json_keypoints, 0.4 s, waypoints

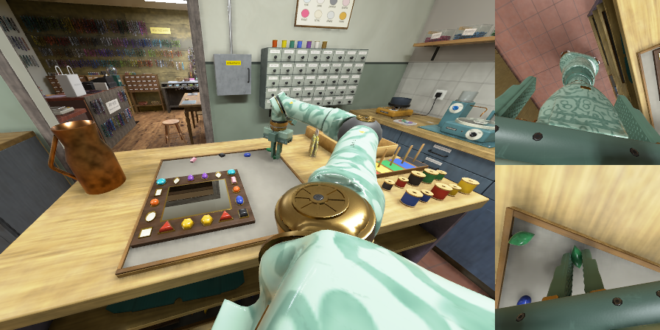R 219 -714 1088, 0 0 -100, -95 32 0, 14. L 337 90 1392, 0 0 -100, 0 -100 0, 110. Base. Head -68 32. Camera 90 -83 1426, 33 -79 -52, -92 -38 0
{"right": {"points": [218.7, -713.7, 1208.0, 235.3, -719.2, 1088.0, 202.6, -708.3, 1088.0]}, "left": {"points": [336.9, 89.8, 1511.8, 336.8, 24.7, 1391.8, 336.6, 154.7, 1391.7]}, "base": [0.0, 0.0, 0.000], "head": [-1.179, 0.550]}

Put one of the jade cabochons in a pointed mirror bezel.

{"right": {"points": [219.3, -713.4, 1213.1, 229.1, -716.6, 1093.1, 209.9, -710.3, 1093.1]}, "left": {"points": [337.0, 90.1, 1511.7, 337.0, 24.9, 1391.8, 336.7, 154.9, 1391.6]}, "base": [0.1, 0.1, 0.000], "head": [-1.177, 0.550]}
